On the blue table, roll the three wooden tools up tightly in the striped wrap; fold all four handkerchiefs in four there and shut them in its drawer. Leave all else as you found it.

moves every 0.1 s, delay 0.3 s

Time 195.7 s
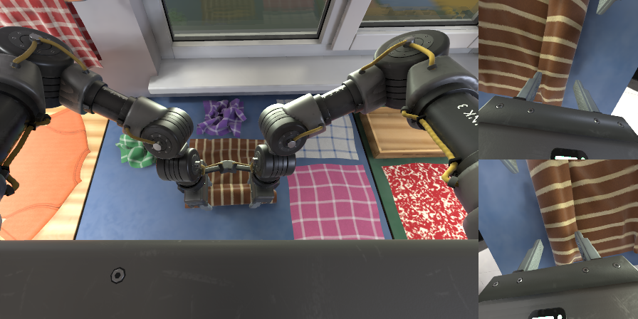C561 R513668306482598500495499600063e576573328 L481668305518598501505500400063e419570326 E500562

R499507499 L500507500e499505499
R500506500 L500507500e499505499
R500505500 L500505500e499504499
R501504500 L500504499e498504499
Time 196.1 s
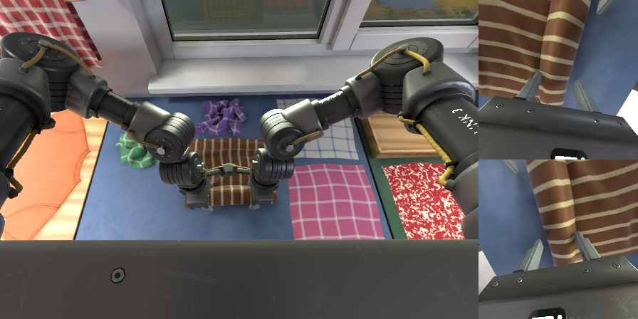C561 R513672306482598501495498600063e576575327 L481671305517599502506501400063e420573326 E500562

L500502500501500500500e500501500
R500501500
hold
hold
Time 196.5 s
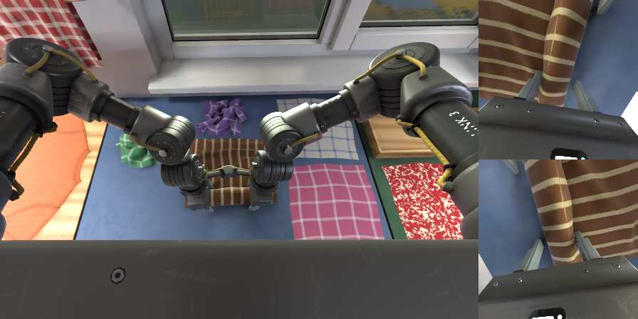C561 R513674306482598501495498600063e576577326 L481674304517599502505501400063e420574326 E500562

hold
R500500501500500500497 L500500501500500500497
L500500502
R500500502 L500500503
R500500502500500500497 L500499503500500500497
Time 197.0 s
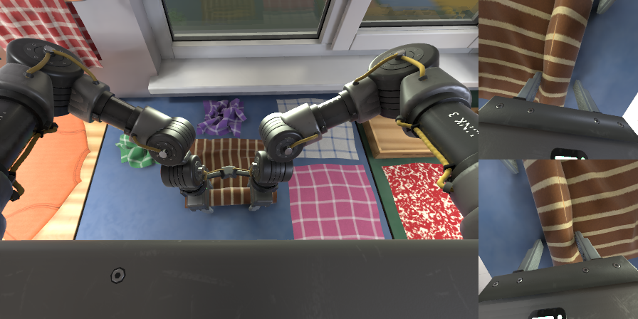C561 R513674306482598501495498600063e576577326 L481674305517599503505502400063e420574326 E500562

R500500502
R500499501500500500497 L500500500500500500497
hold
R500500500500500500497 L500500500500500500497
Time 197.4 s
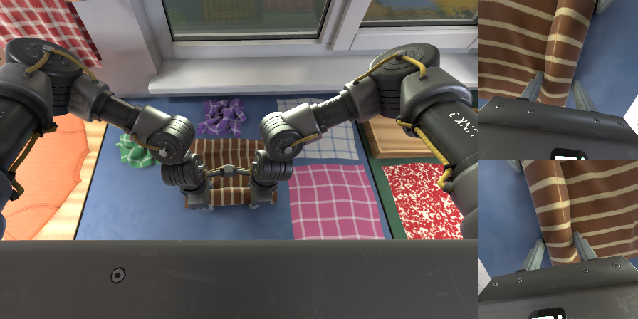C561 R513674307482598501495498600057e576577326 L481674306517599503505502400057e420574326 E500562

hold
R500500500500500500497 L500500500500500500497
L500500500
R500500500500500500497 L500500500500500500497
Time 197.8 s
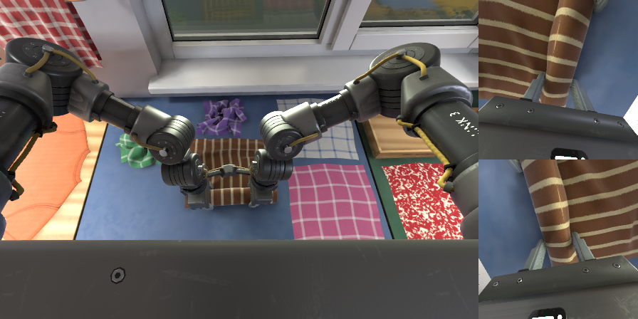C561 R513674307482598501495498600051e576577327 L481674306517599503505502400051e420574326 E500562

hold
R500500500500500500497 L500500500500500500497
hold
R500500500500500500497 L500500500500500500497
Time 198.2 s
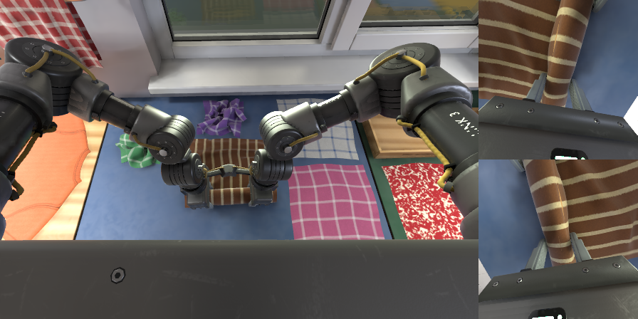C561 R513674307482598501495498600045e576577326 L481674306517599503505502400045e420574326 E500562

hold
R500500500500500500497 L500500500500500500497
hold
hold
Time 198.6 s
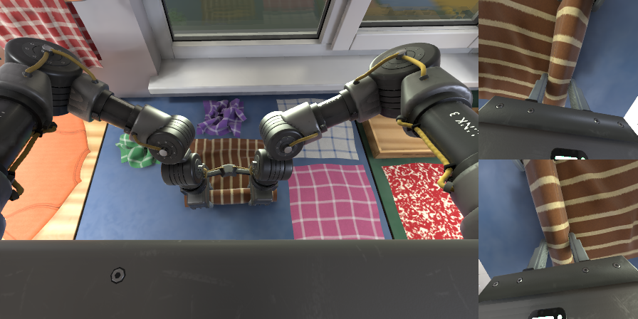C561 R513674307482598501495498600040e576577326 L481674306517599503505502400040e420574326 E500562

hold
hold
hold
hold
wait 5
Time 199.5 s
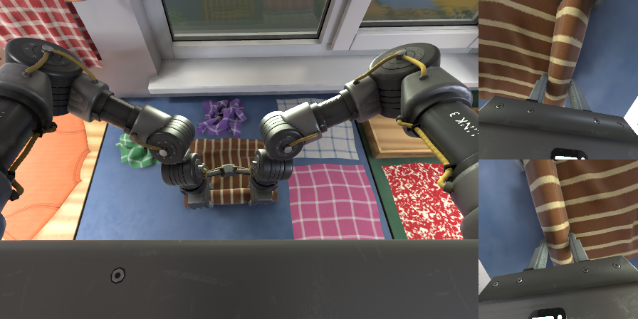C561 R513674307482598501495498600039e576577326 L481674306517599503505502400040e420574326 E500562

hold
hold
hold
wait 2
R500499500497500500500 L500499500497500499500
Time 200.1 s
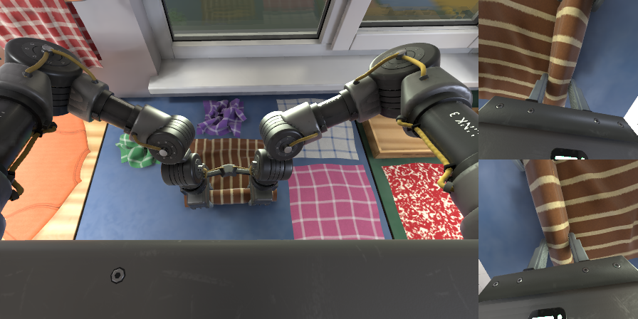C561 R513674307482598501495498600039e576577326 L481674306517599503505502400040e420574326 E500562

R500499500494500499500 L500499500493500499500
R500498500491500499500 L500498500491500499500
R499498500490500500500 L500498500490500500500
R500498500489500500500 L500498500489500500500
R500498500488500499500 L501498500488500499500
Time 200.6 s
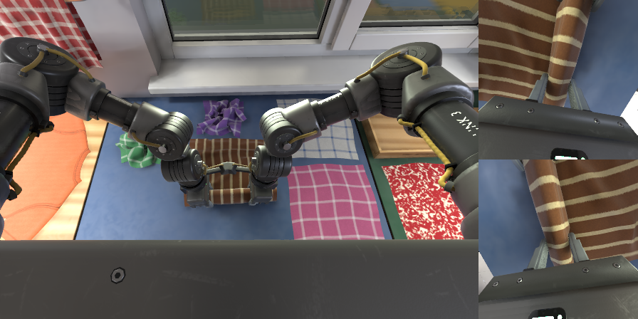C561 R513674307483598496495504600039e577577327 L481674306518598497505496400040e419574326 E500562

R500497500488500499500 L501497500488500499500
R500497500487500499500e497497501 L500497501487500499500
R500497500486500500500 L500497501486500499500
R500497501485500500500 L500496501486500499500
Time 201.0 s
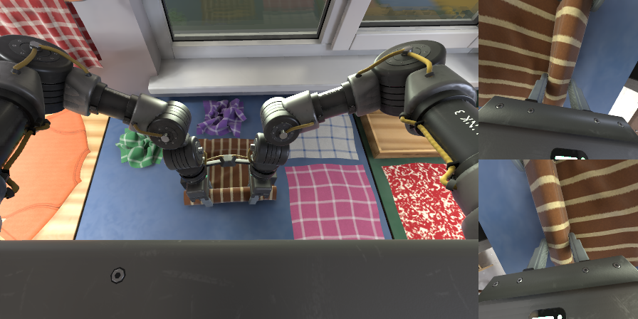C561 R513673308484597480495519598040e577576327 L481673306518597482505481402040e417573326 E500562

R500498500485500499500 L500497500485500499500
R500498500485499499500 L500497500485500499500
R500498500485499499500 L500497500485500499500
R500498500485500499500 L500497500485500500500
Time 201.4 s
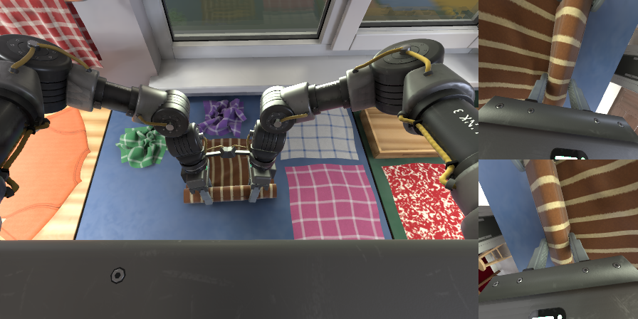C561 R513672308484591463495537593040e576575327 L481671306520592465505463407040e417572326 E500562

R500498499485500499500 L500497500485500500500
R500498499485500499500 L500498500486500499500
R500498500486500499500 L500498500486500499500
R500498500486500499500 L500498501486500499500
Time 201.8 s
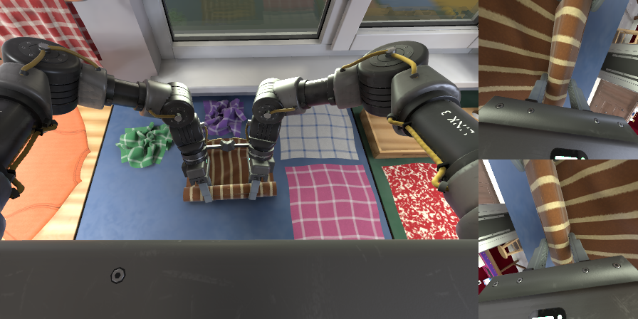C561 R513670308485582445496555583040e571576327 L481670306520582447505445417040e420574326 E500562

R501499500487500499500 L500498500487500499500
R501498500488500499500 L500498500488500499500
R501498499489499499500 L500497500489500500500
R500498499489499499500 L500497500490501500500
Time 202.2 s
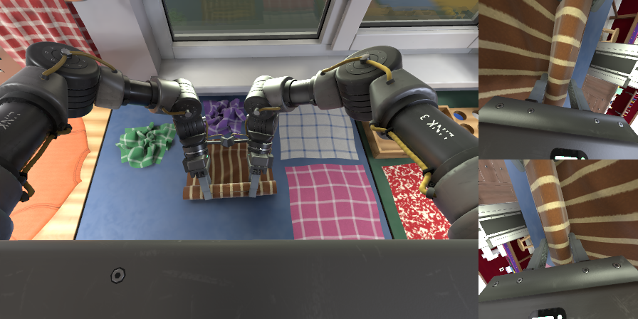C561 R513669308486570430496570571040e562578326 L481669307522570432504430429040e427576326 E500562

R500498500490500499500 L499498500491501500500
R500498501492500499500 L500498500492500499500
L500498500495500500500
hold
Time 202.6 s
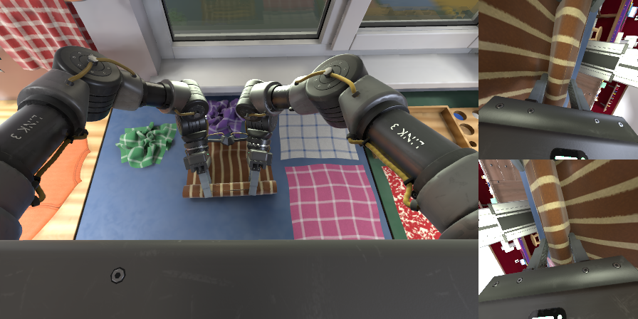C561 R513668308487558420497581559040e550581323 L481668307522559422503420440040e435579326 E500562

R500500499500500500500
L500500500
hold
hold
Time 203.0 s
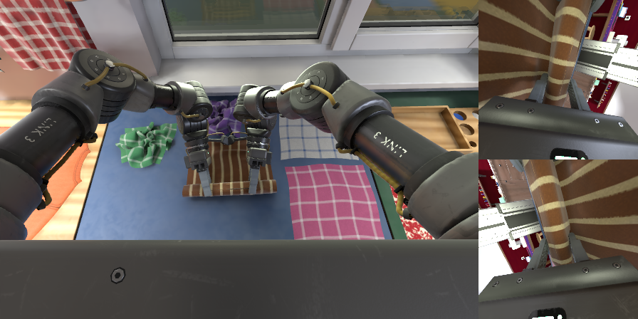C561 R513668309487554417497584555040e543582321 L481668307522554419503416445040e440580326 E500562

L500499499500500500510
L500497498
L500497499
L500498500500500499508
L500499502
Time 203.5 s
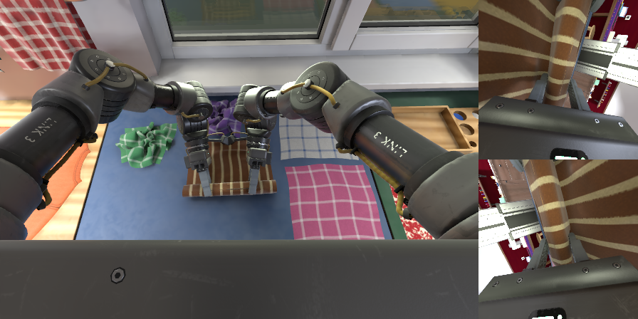C561 R513668308487554417497584555040e543582321 L481667307522554419503416445040e440580326 E500562

L500498504501500500500
L500496506503500501500
R500499500 L500495507504500500500
L499495506505500500500
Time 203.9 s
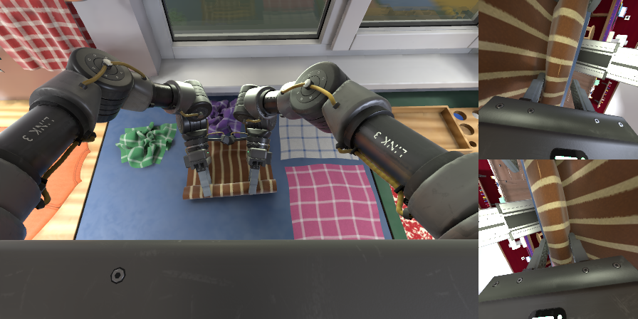C561 R513668308487554417497584555040e543582321 L481667307522554419503416445051e440579326 E500562

L500496505506500500504
L500497502507500501500
L500497501509500501505
L500497500511500501500e478488502
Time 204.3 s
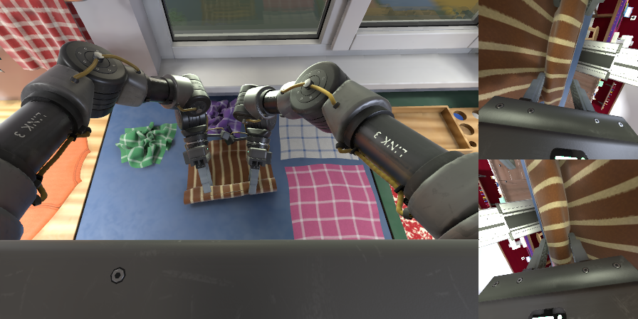C561 R513668308487554417497584555040e543582321 L481665310522559422503420440051e438577327 E500562

L500497501513500500500
L500498500515500500500
L500498500517500501504
L500498500518500501500
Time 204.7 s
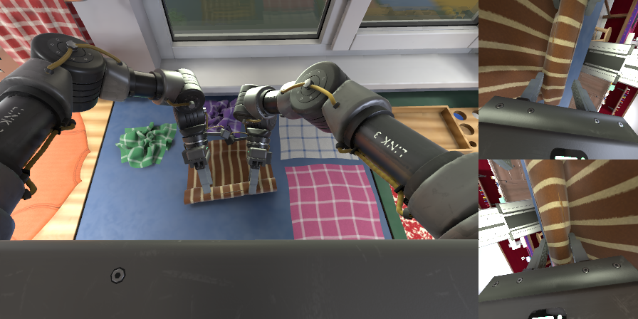C561 R513668308487554417497584555040e543582321 L481664310521569431504428430056e430573327 E500562

L500498500519500501500
L500498499519500501500
L500498500519500501504
L500499500519500501500
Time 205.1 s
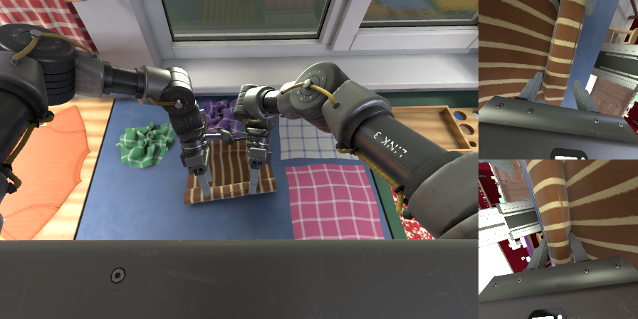C561 R513668308487554417497584555040e543582321 L481663310520583448504446416060e421569327 E500562

L500500500518500501500
L500501499518500501500e500495501
L500501499519500501500
L501501499520500501500
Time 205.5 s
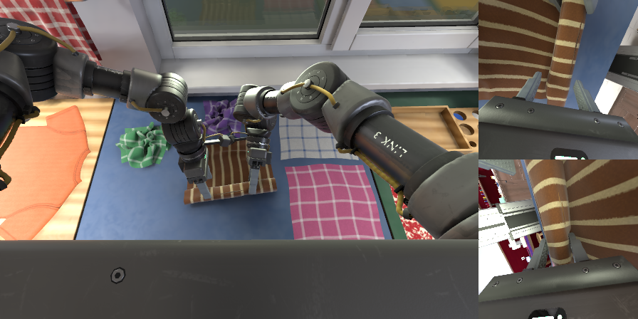C561 R513668308487554417497584555040e543582321 L481663310519594472505470405064e416566327 E500562

L501501499520500501497
L500501499521500501500
L499501499521500501500
L500501499520500501500
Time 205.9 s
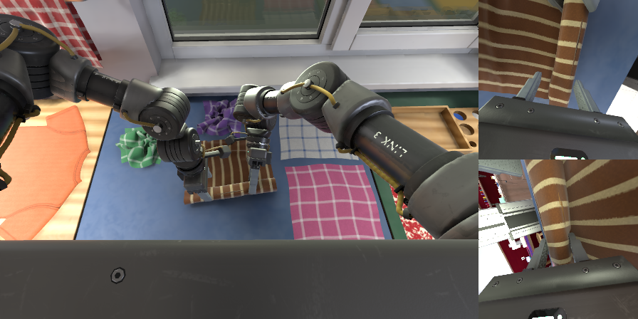C561 R513668308487554417497584555040e543582321 L481663310517598497505496400064e417565327 E500562

L500502498519500502500
L500502499518500502500e550508503
L501501499516500501500
L501502500513500501497e557504498
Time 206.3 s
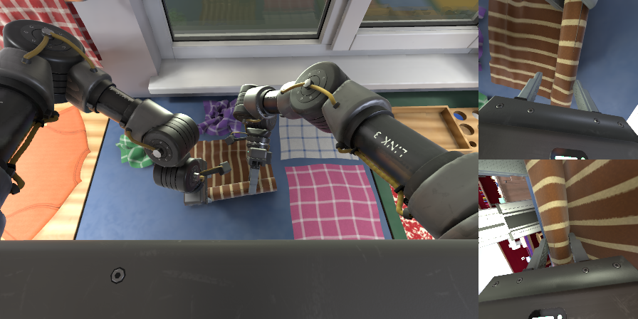C561 R513668309487554417498584555040e543582321 L481664310516596524506523403061e424568328 E500562

L501502500510500501500e553502497
L500504502507500501500
L500505504505500500497e522503496
L499508506504500501500e510507497
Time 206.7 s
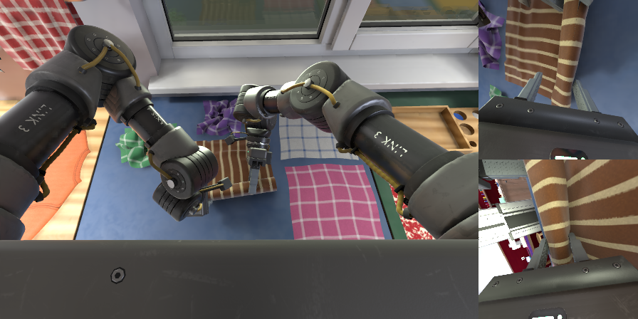C561 R513668309487554417497584555040e543582321 L481664309515589543505542410061e443571328 E500562

L499508507503500501497e502507498
L499509506502500501500e495507499
L499506504502500500497e496505500
L500504501
